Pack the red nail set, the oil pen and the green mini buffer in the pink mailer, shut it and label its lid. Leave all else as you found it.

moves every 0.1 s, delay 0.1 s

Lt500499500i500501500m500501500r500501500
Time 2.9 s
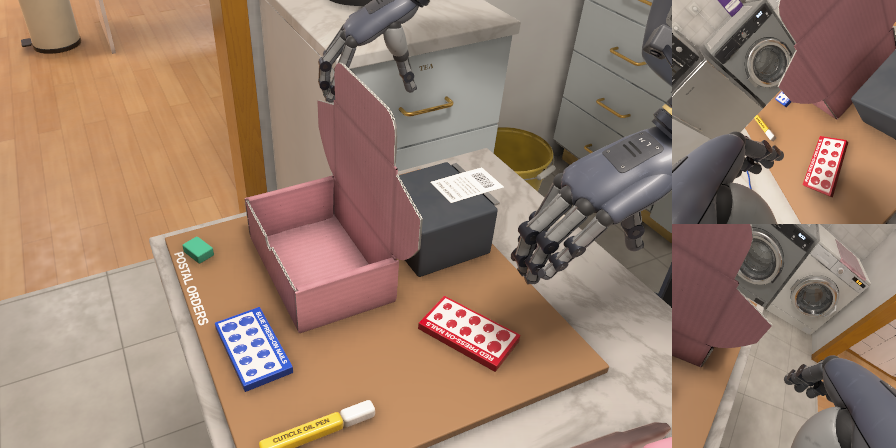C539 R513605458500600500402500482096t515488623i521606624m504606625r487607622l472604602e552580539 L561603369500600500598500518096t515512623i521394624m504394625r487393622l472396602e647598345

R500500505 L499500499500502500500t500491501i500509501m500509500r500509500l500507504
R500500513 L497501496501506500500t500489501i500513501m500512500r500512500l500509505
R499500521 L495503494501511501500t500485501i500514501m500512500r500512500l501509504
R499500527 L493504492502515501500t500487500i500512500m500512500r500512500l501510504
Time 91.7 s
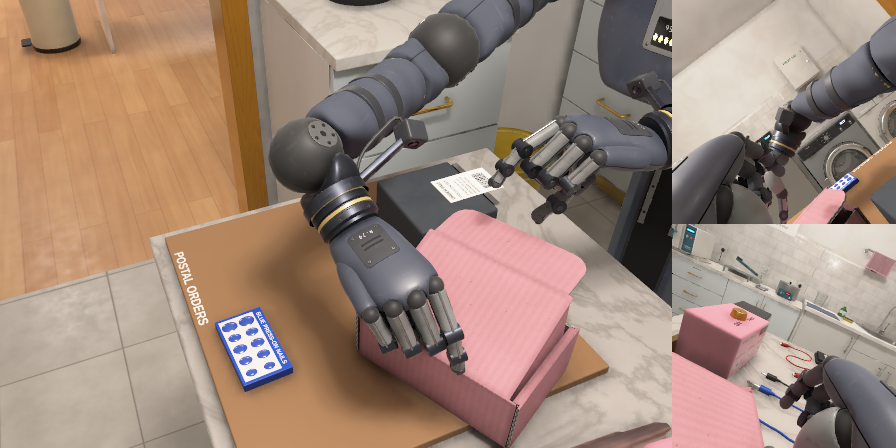C539 R525615348540588476533462414023t515521624i515576625m506543574r490540566l479539559e536586446 L550599386432572484570570516043t515493625i515413625m506457574r490460566l479461559e663612356

Rt500484501
Rt501484501 L499502499500501500500
Rt501483501 L499505495500504500500
Rt501482501 L498507492501505499500
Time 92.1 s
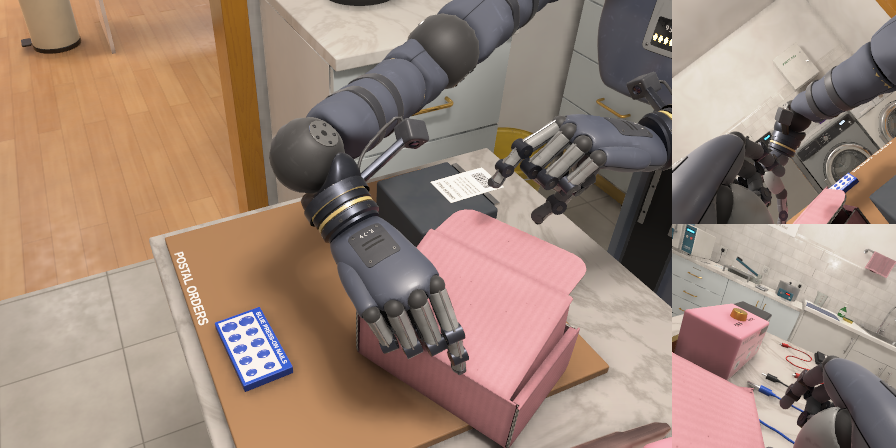C539 R526615348540588476533462414024t514521624i515576625m506543574r490540566l479539559e535587447 L550600386432572484570570516043t515493625i515413625m506457574r490460566l479461559e664612356

L498506491501504500500
Rt502481501 L497504493500503500500
L496503494
Rt502481500 L495502495
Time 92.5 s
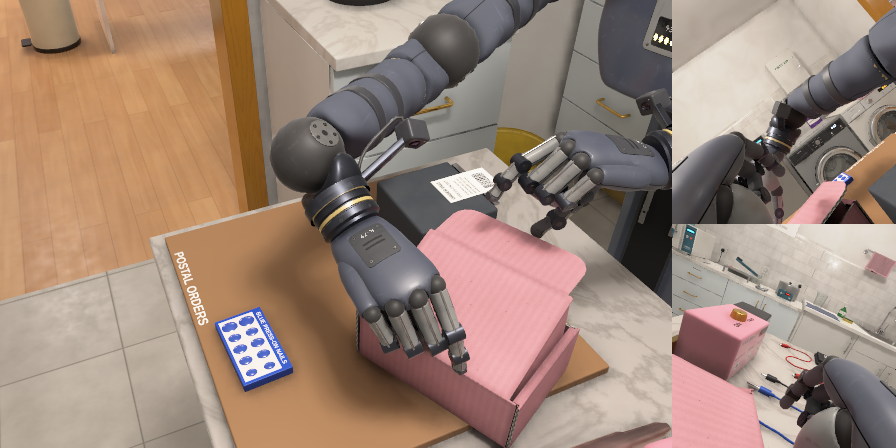C539 R526615348540588476533461414025t514520624i515576625m506543574r490540566l479539559e535587447 L550602382432572489571569512043t515493625i515413625m506457574r490460566l479461559e668610355

Rt502480500 L495502495
Rt503480500 L495502495
Rt503479500
Lt496495500
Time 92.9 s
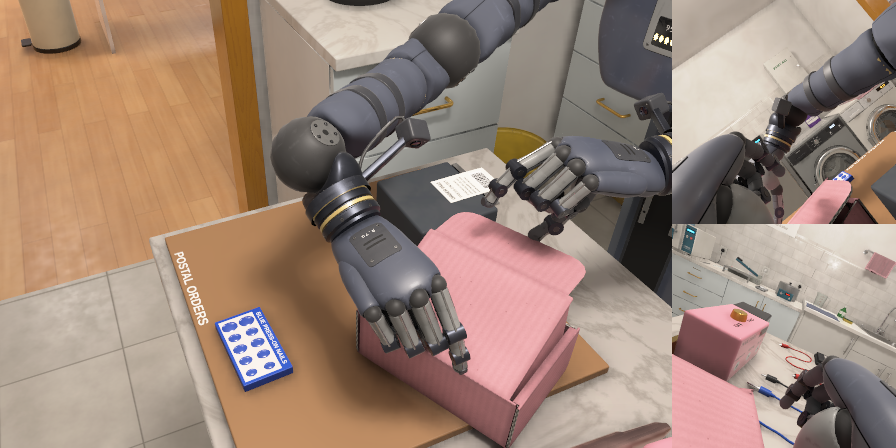C539 R526615348540588475533461414025t514520624i515576625m506543574r490540566l479539559e535587447 L548603381432572489571569512047t518497625i515413625m506457574r490460566l479461559e667610354

Rt504478500 Lt495494499
Lt494493499
Rt504478500 L496502496t494492499
Rt504477500 L493505493500499501500t494492500
Rt505477500 L491508489499497501500t494491500
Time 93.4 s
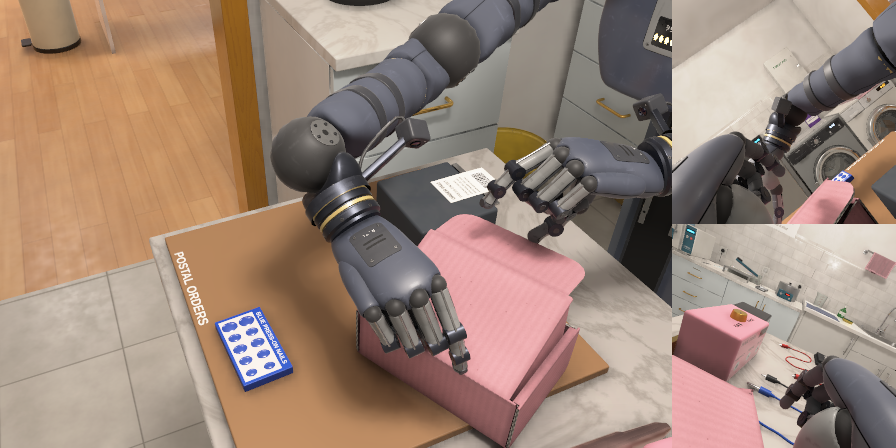C539 R526615348540588475533461414025t514519624i515576625m506543574r490540566l479539559e535587446 L548603381432573489572569512046t518496624i515413625m506457574r490460566l479461559e667610354

Rt505476499 L489510486499493502500t493490500
Rt506476499 L488511484499489504500t493489500
L488511484498488504500t493489500
L488510484498488504500t494490500e489517513
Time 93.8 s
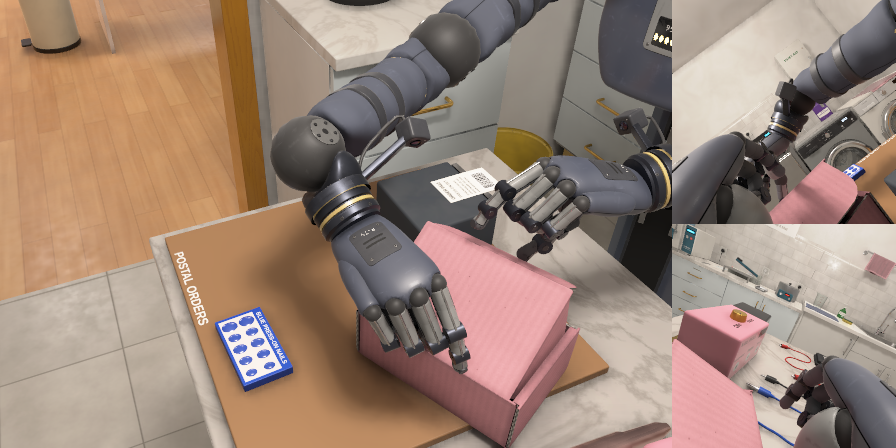C539 R526615348540588475533461414026t514519624i515576625m506543574r490540566l479539559e535586446 L545607376431571483568571519045t516495624i515413625m506457574r490460566l479461559e665615358

Rt506477500 L488507485498490503500t495491500e490512510
L491505488498493502500t495492500
Rt506478500 L495502492
Rt504480499 Lt499495500
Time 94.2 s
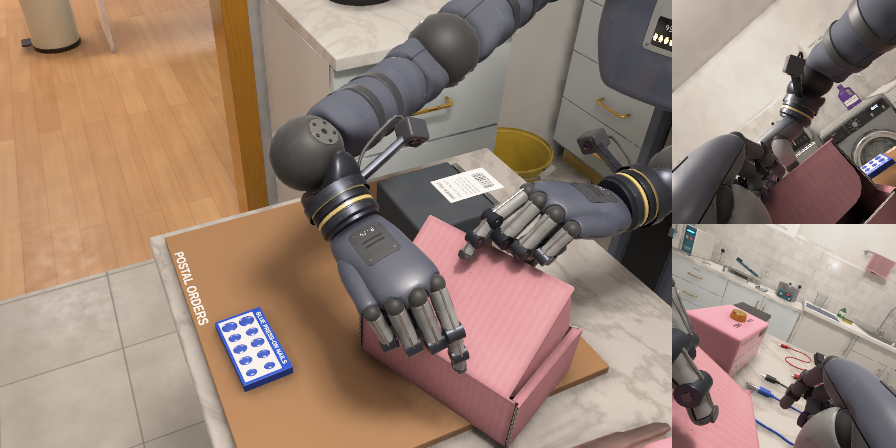C539 R526615348540588475533461414028t517517624i515576625m506543574r490540566l479539559e535586446 L540610370432568472562574526040t512490624i515413625m506457574r490460566l479461559e660621363

Rt504481500 Lm500499501
Lt501496500
Rt503483500
Lt502497500
Rt503483500 Lt502497500m500500502
Rt503484500 Lt503498500
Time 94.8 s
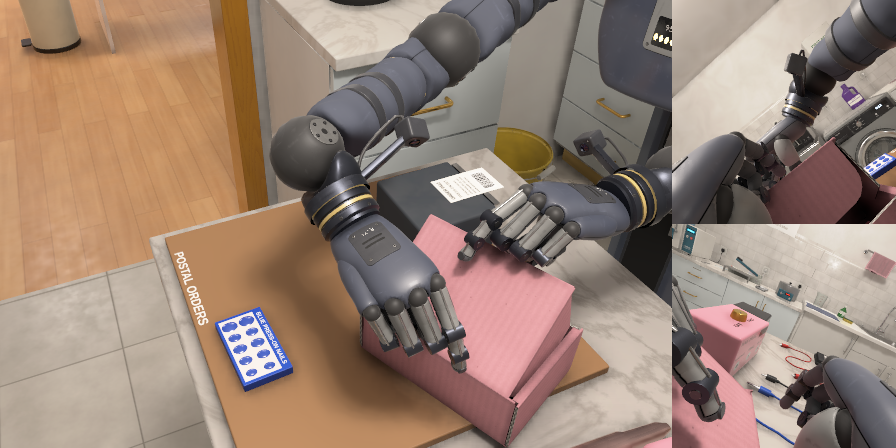C539 R526615348540588476533461414027t517518623i515576625m506543574r490540566l479539559e535586446 L540610370432567471562574526040t513490624i515413625m506456573r490460566l479461559e660621363

Rt502485500
Lt503499500
Rt502487500 L498503497501500498500t501500500i500508500
Rt502488500 L497505497503500495500t500497500i500503500m500500501
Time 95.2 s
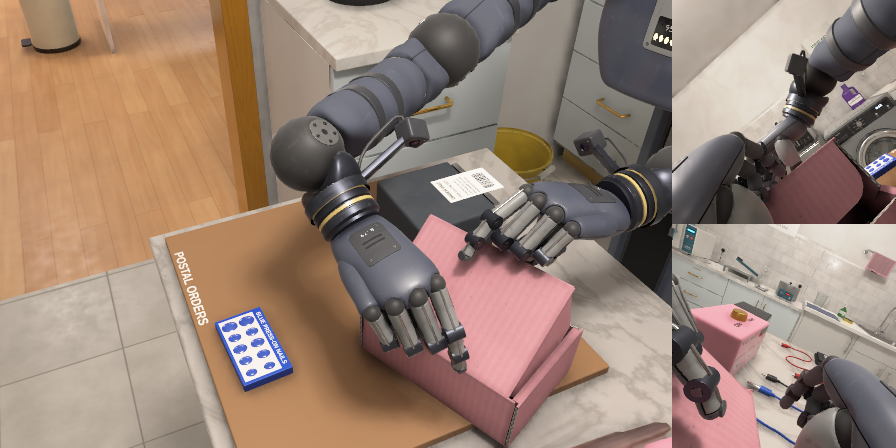C539 R526615348540588476533462414027t516518622i515576625m506543574r490540566l479539559e535586447 L540610370432567471562574526040t515491624i515414625m506457574r490460566l479461559e660621363

Rt502489501 L496507497504500491500t500492500i500507500m500500499r500500498l500500499
Rt502490501 L495508495506500487500i500503500m500499498r500500497l500500498
Rt503491501 L494509495507500484500t500490500i500506500m500499499
L494510495507500482500t500489499i501505499m500499500r500500498l500499498
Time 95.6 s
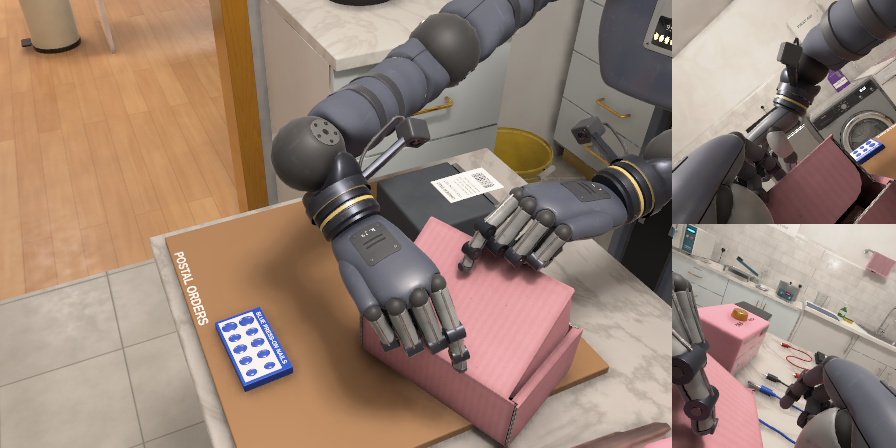C539 R526615349540589476533462414025t515519622i515576625m506543574r490540566l479539559e535587447 L540611370443578476572562531035t516489625i515421625m506457569r490460564l479461558e657617360

L494510495507500482500t499490499i500505499r500499498l500499498
Rt502491502 L495507496507500483500t499490499i500504500
Rt501492502 L496505498507500483500t499491499i500504500
L496506498507500483500
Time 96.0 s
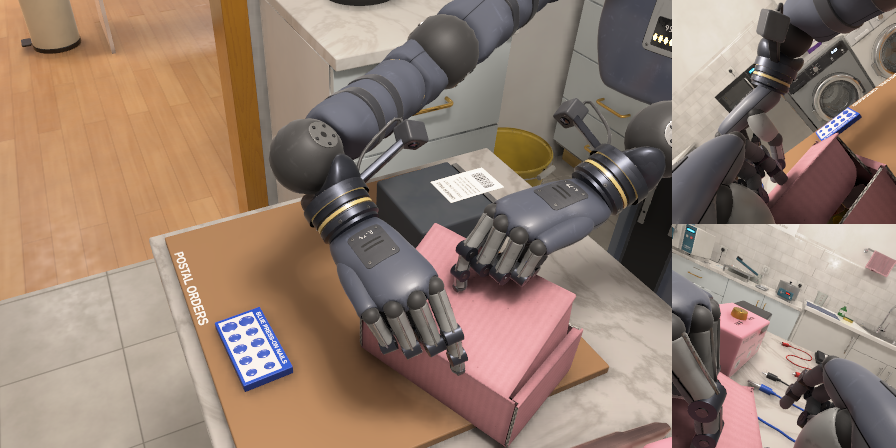C539 R525616348540588476533462414026t518519622i515576625m506543574r490540566l479539559e535587447 L539615369465592485585538536029t517484624i515425625m506456569r490459562l479460556e649609357

Rt500493502 L496506498506500485500
L497507497504500489500m500500499r500500499
L498507497503500492500l500500499
Rt500493501 L498506498t498489499i501503500m500500497r499499498l500499498
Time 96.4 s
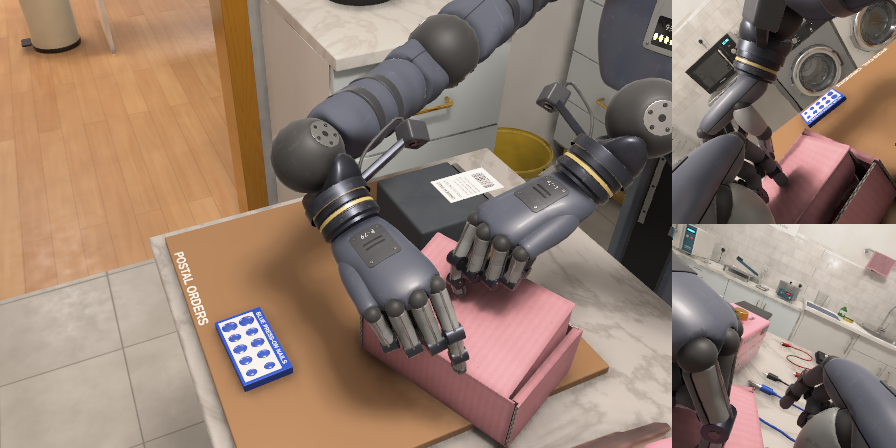C539 R526616349540588476533462414025t517519623i515576625m506543574r490540566l479539559e535587447 L539616369481598492590520539029t518485625i515426625m506456569r490459561l479460556e641603357

Rt499492501 Lt498490499i501502500m500500497r500499497
Lt498491499m500500497l500499498
Li501501500r500499498
Rt499492502 L501507501t498492499i500500501m501500500r499500500
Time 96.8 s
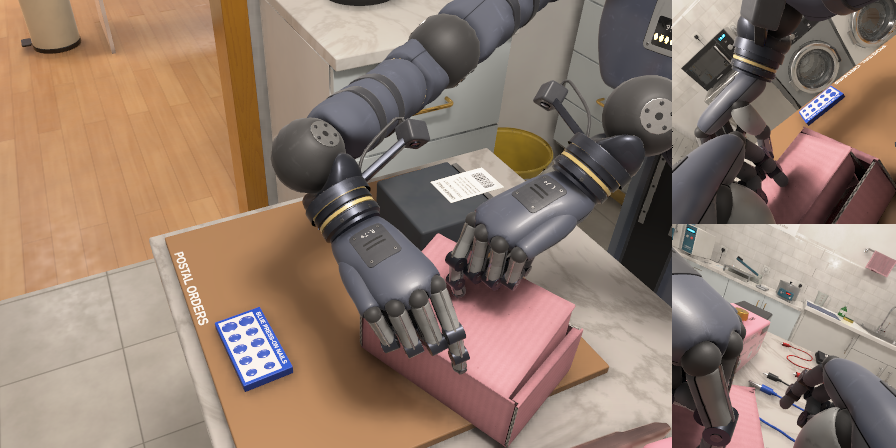C539 R526616349540588476533462414026t516519623i515576625m506543574r490540566l479539559e535587447 L539616369482598493590519539030t518486625i515426624m506456566r490458559l478459553e640602357

Rt498492502 L506509508501500497500t497495499i500499501m500500503r500500502l500500502e502500499
L509512512502500496500t497498500i500497501m500501507r500503504l501503504
L507514510t498500500i501499500m499501508r500501506l500501503
L505514507t499502500m500500506r500501505
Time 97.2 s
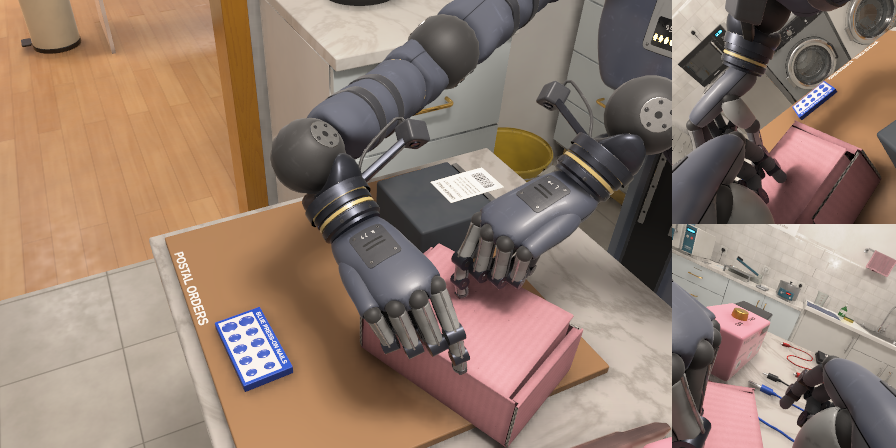C539 R526616349540588476533462414026t517518625i515576625m506543574r490540566l479539559e535587447 L542618373485599494590516540030t515483624i514420626m506457570r490460561l479460556e641603357

Rt496492500 L502508503i501502500l500500502
Lt500501500r500500502
Rt495492500 L500503500i501504500l500500502
Ll501500502
R498504500t495489500i500503500 L500498500t500492500i500508500
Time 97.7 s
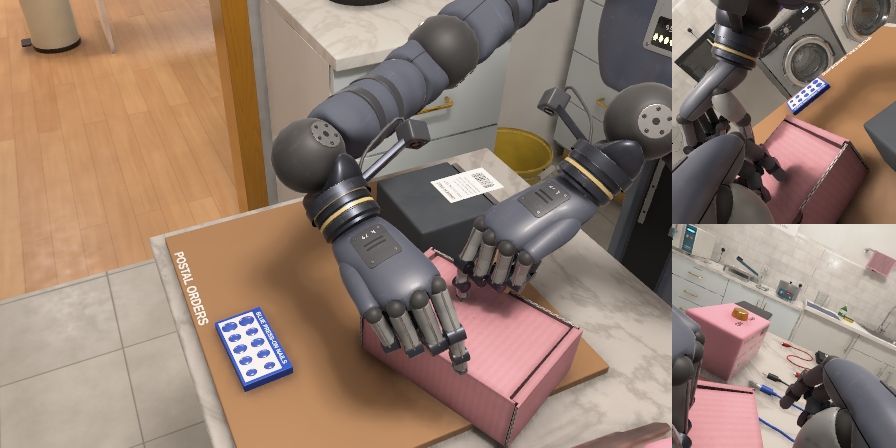C539 R526616348540588476533462413027t517518624i515576625m506543574r490540566l479539559e535587447 L543621374485599494591516539033t515485624i515419625m506456574r490460566l478461558e642605357

R498495500t494489500 L500488500t500488500i500512500
R499486499499500501500 L503481506500501503500t500489500i500512500
R501480499499499504500t498496500 L510485519499502510500t500496499i500505499m500500499
R504481498498497508500t502505500 L518493531498502514500t500499500i500503500m499500500
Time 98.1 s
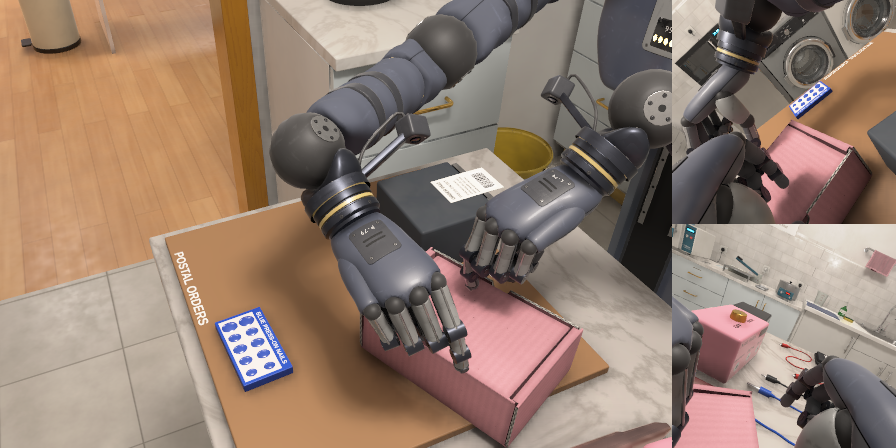C539 R526613348540589476533462413038t512508624i515579625m506543574r490540566l479539559e535587447 L543616375484599495591517539018t515476625i515430626m506456574r490460566l479461560e642603356

R506489496498496512500t503507500 L523500539498502515500t500497499i500504499
R506495494498496513500t503506500 L523504544499501514500t501489498i502512498m500500498r500500498l500500498e515524509
R505498495498496512500 L522504547499500512500t500499500i500501500m501500500r500499500l500501500e506522512
R504499496498496510500 L519503548499500511500t500494499i500506499m500500499r500500499l500500499
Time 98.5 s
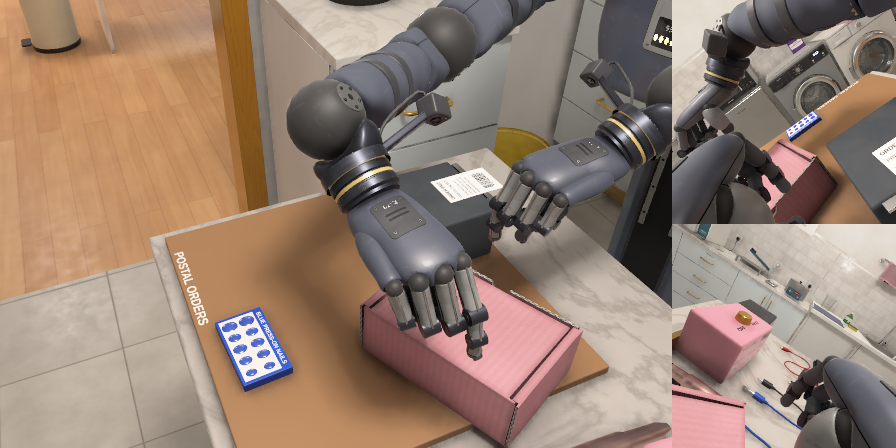C539 R527608346526593475543466417033t514513624i515579625m506543574r490540566l479539559e535584447 L551615391462592492585538536010t515471624i516436625m506456574r490460566l479461559e650612359

R503499498498497507500e498498502 L516504547499501513500t499505501i498494501m500500501r500500501l500500501
R502498498499498504500 L512506543499503516500i499496501
L508507536498504517500m500500501
L505507529498504517500
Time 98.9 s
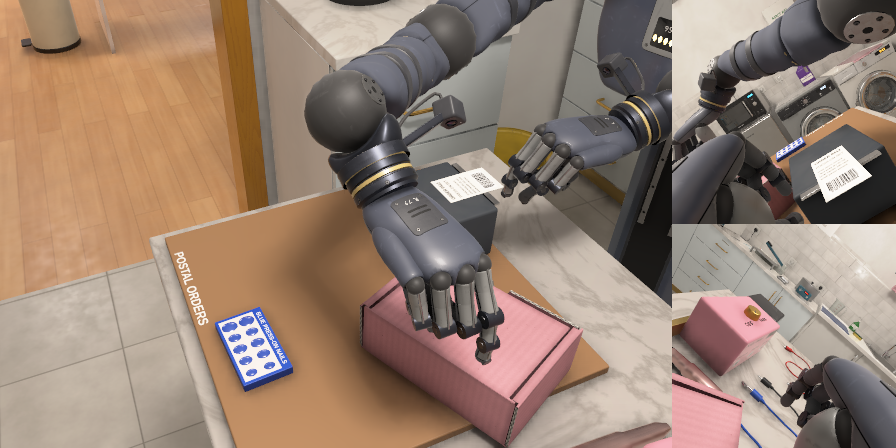C539 R528607345516595474551469420032t515514624i515579625m506543574r490540566l479539559e534583447 L557616412444582492576555534010t515471624i515435625m506456574r490460566l479461559e651624367

L502506524499503516500e516517513
L500506519499503513500
L500505513499503510500
L500503507499502506500
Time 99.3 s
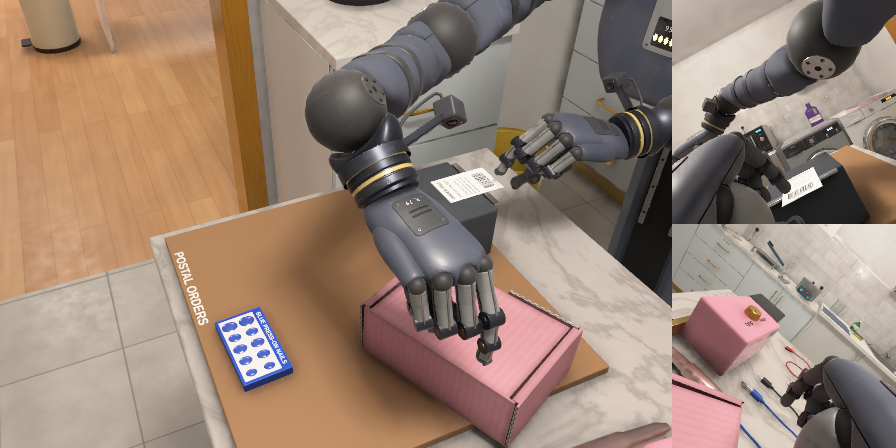C539 R528607345517595474551469420032t515514624i515579625m506543574r490540566l479539559e535583446 L558618423426567493563573528013t515473624i515434626m506456574r490460566l479461559e657632374

L500501503
L500500501500500501500
hold
hold
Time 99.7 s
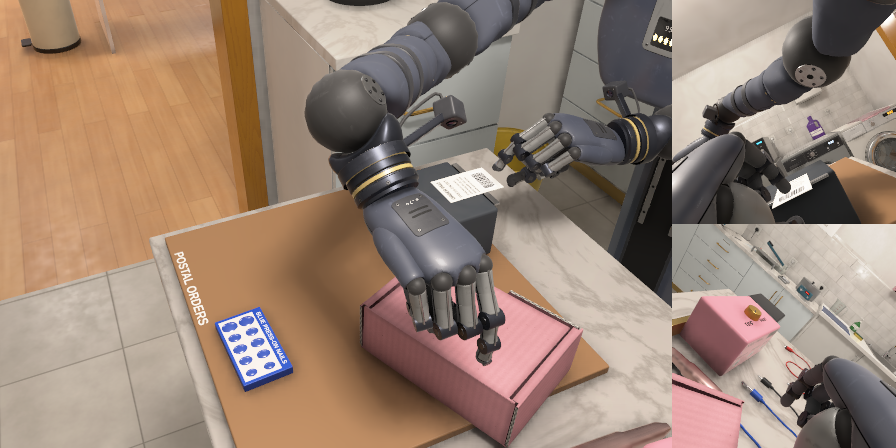C539 R528607345517595474551469420032t515514624i515579625m506543574r490540566l479539559e534583446 L558619425422562494559576526013t515473624i515434626m506456574r490460566l479461559e659634375

hold
hold
R501500501
hold
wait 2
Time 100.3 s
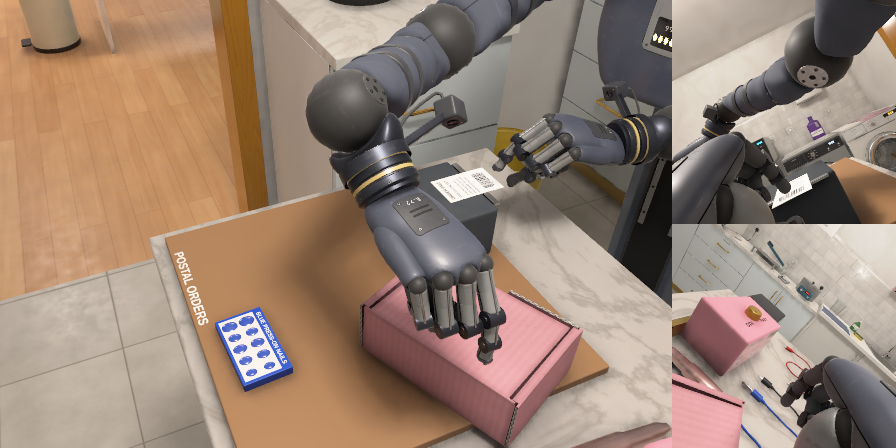C539 R529607345517595474551469420032t515514624i515579625m506543574r490540566l479539559e534583447 L558619425422562494559576526013t515473624i515434626m506456574r490460566l479461559e659634375

L491500497
L483500494
L482500493
L485500494
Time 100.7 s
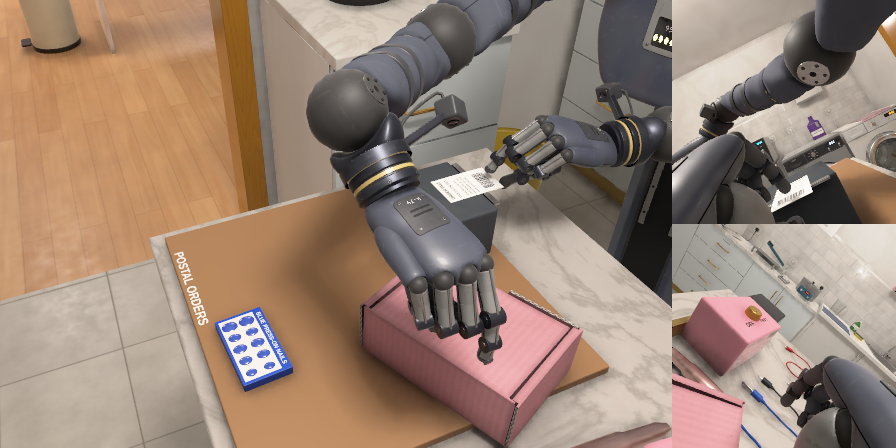C539 R529607345517595474551469420032t515514624i515579625m506543574r490540566l479539559e534583447 L554619424422562494559576527013t515473624i515434626m506456574r490460566l479461559e657633375

L492500496
L498500499
hold
hold
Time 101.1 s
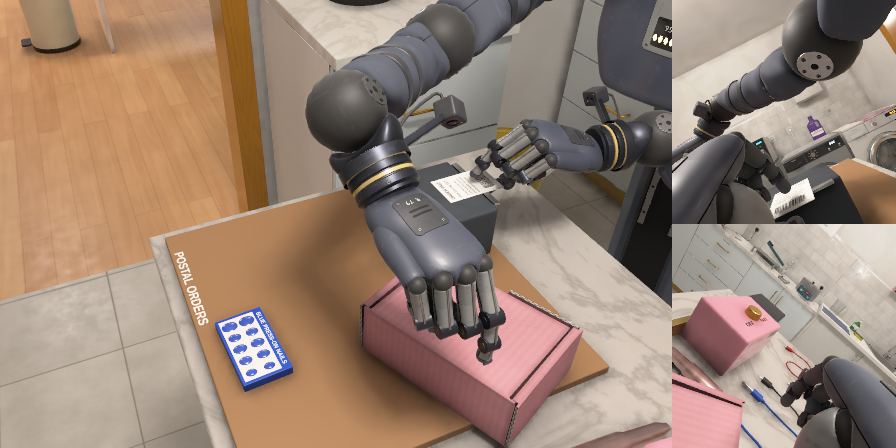C539 R529607345517595474551469420032t515514624i515579625m506543574r490540566l479539559e534583447 L550619422422562494559576526013t515473624i515434626m506456574r490460566l479461559e655632375

hold
hold
L501500501
hold
L500500501
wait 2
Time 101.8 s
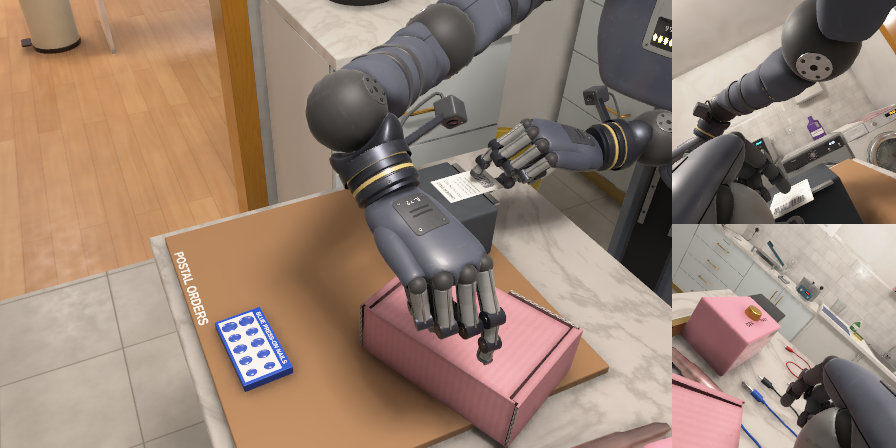C539 R529607345517595474551469420032t515514624i515579625m506543574r490540566l479539559e534583447 L550619422422562494559576526013t515473624i515434626m506456574r490460566l479461559e655632375

hold
L500499500t500495500i500505500
hold
L500498500i500506500e497498498
L500498500t501496500i501506500e497498498
L500498500i501506500e498499499
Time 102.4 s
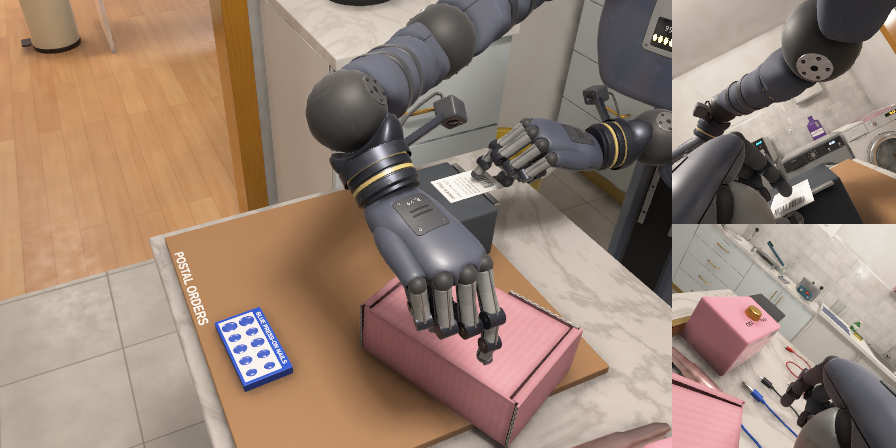C539 R529607345517595474551469420032t515514624i515579625m506543574r490540566l479539559e534583447 L550618422422562494559576527005t515468624i515439626m506456574r490460566l479461559e654632374

L500498500t500497500i501506500e498499500
L500498500t500497500i501506500e498499500
L500498500t500496500i501506499e498499500
L500497500t500496500e498499500
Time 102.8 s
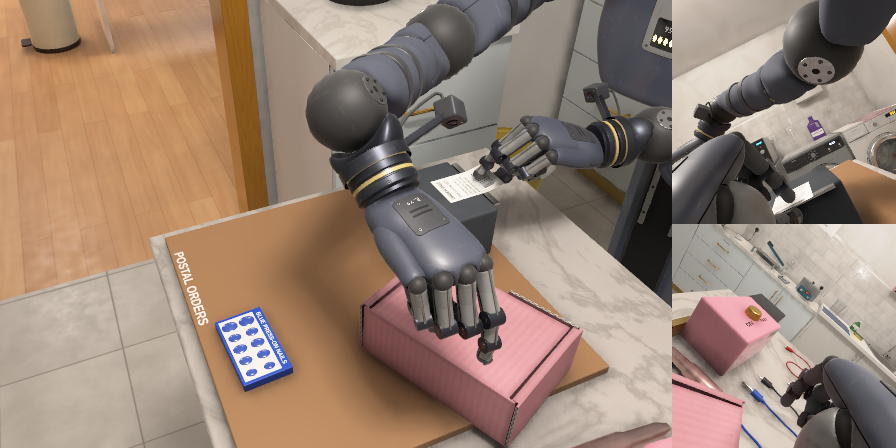C539 R529607345517595474551469420032t515514624i515579625m506543574r490540566l479539559e534583447 L550618422422562494559576526000t515465624i516445626m506456574r490460566l479461559e654632374

L499496500t500496500e498499500
L498489499t500496500i500499500e493496499
L496481499t500499500i500501500e487493497
L495476498t501495498i501506498m500500499r500500499l500500499e484490496
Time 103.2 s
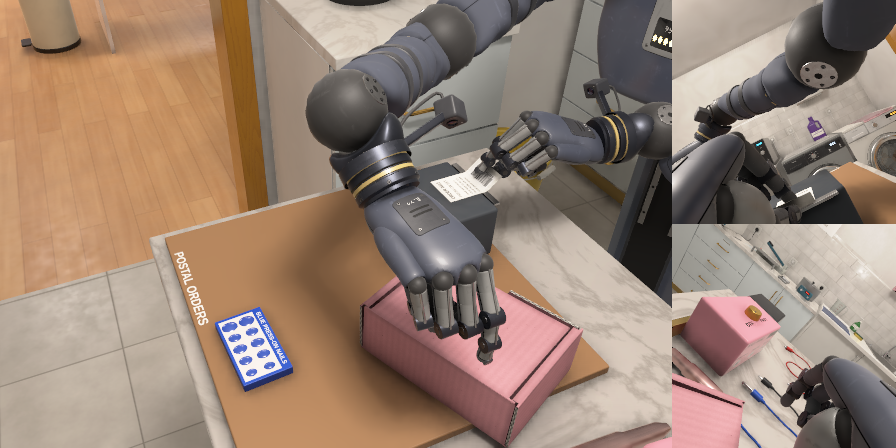C539 R529607345517595474551469420032t515514624i515579625m506543574r490540566l479539559e534583447 L549615422422562494559576526000t515462625i517448625m506456574r490460566l479461559e652631374

L494474495500499500500t501491496i502511496m500500497r500500497l500500497e483489495
L493475485500497500500t501489496i502511496l501500497e486487492
L491479474500495499500i501510496m500500497r500500497e492486489
L490489462501493499500m500500497r500500497l501499498e502488488
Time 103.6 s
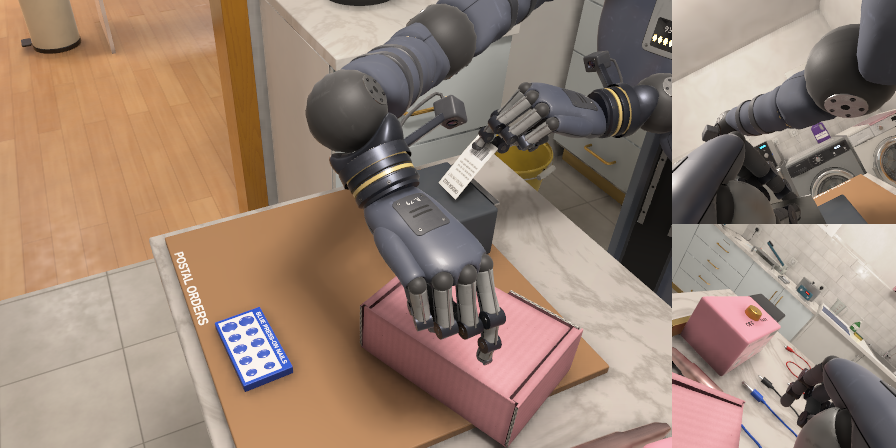C539 R529607345517595474551469420032t515514624i515579625m506543574r490540566l479539559e534583447 L547604419422562492558576528000t515461624i518450625m506456572r490460564l479461557e645626371

L489498454501491499500m500500497l501500498e509490488
L489502451501490499500m500500497r500500497l500500498e510492489
L490502451501490499500m500500497r500500497l500500498e509492490
L490502451501490499500m500500497l500500498e507492491
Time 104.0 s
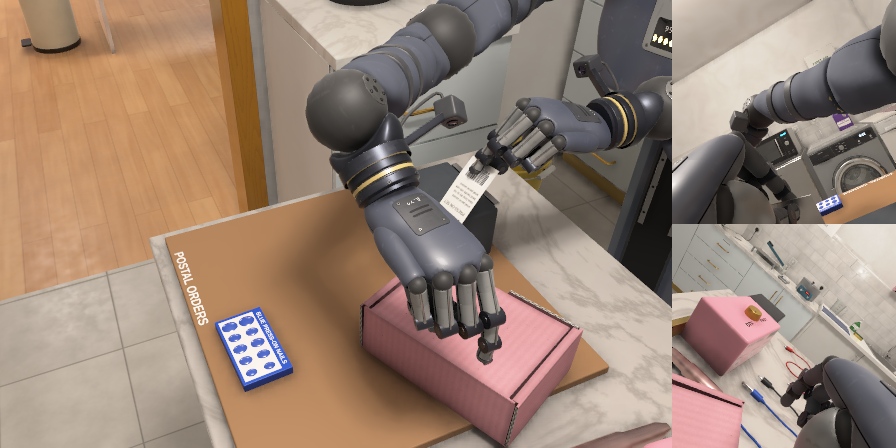C539 R529607345517595474551469420032t515514624i515579625m506543574r490540566l479539559e534583447 L542602399425564483556575536000t515461624i517450625m506456568r490460561l479460555e648621366

L490502451501489498500m500500497r500499497l500499498e505492493
L490502452501489498500e502492494
L490503453501490499500m500499498l500499499e501493495
L491506461500492499500e501497497
